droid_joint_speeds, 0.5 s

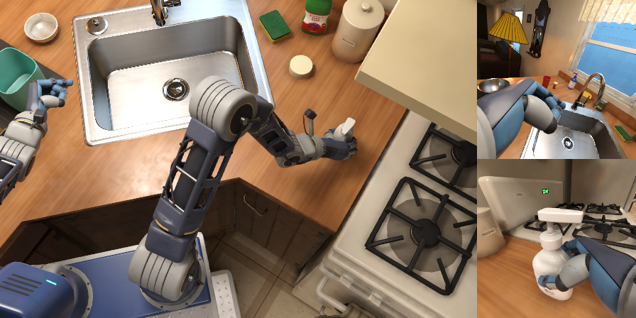R joints 36 47 -24 120 30 -37 73, 471 -648 976, 58 -52 -63, -67 -74 0, 43, tips 13 11 105, 18 66 105, 3 67 105, -11 66 102. L joints -8 -9 0 144 -28 -30 95, 611 -7 1251, 44 -81 -39, -89 -46 -3, 0, tips 18 -37 67, 14 -40 105, 5 -37 62, -8 -34 56. Torso joints 606. Camera 15 -245 2177, 35 -9 -93, -21 -98 1

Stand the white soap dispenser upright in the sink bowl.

[-0.07, -0.19, -0.09, 0.03, 0.05, 0.15, -0.13, 0.65, 0.000, 0.000, 0.000, 0.000, 0.000, 0.000, 0.000, 0.000, 0.000, 0.000, 0.000, 0.000, 0.00, 0.00, 0.00, 0.00, 0.00, 0.00, 0.00, 1.00, 0.000, 0.000, 0.000, 0.000, 0.000, 0.000, 0.000, 0.000, 0.000, 0.000, 0.000, 0.000, 0.000]
